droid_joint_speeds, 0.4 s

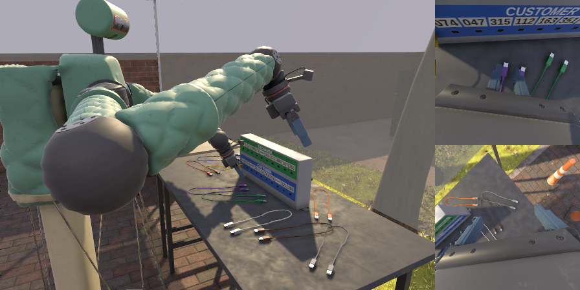R joints 97 91 -80 135 -106 89 -116, 571 -503 402, 47 -17 -87, -35 -94 0, 110. L joints 68 42 -95 128 -146 80 -97, 628 63 68, 51 -8 -86, -16 -99 0, 24. Torso joints 718. Base. Camera 150 -1140 590, 28 92 -28, 96 -29 -2

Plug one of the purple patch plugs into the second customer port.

[0.00, 0.00, 0.00, 0.00, 0.00, 0.00, 0.00, 0.00, -0.02, -0.01, -0.02, -0.02, -0.03, -0.02, 0.01, 0.78, 0.000, 0.000, 0.000, 0.000]
